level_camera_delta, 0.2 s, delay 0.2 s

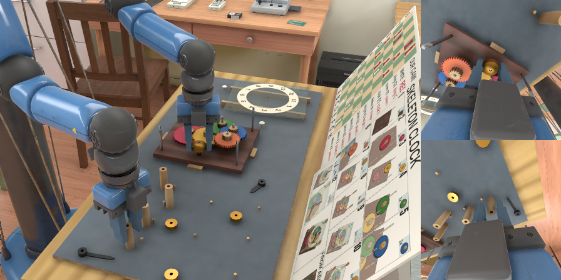R -157 630 630, 0 100 0, -62 0 -79, 28. L -28 627 910, 0 100 0, -100 0 -3, 36. Base. Camera 685, 0 56 83, 100 0 0

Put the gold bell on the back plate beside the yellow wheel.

R499503500500500500500 L500504500500500500491 B500500500
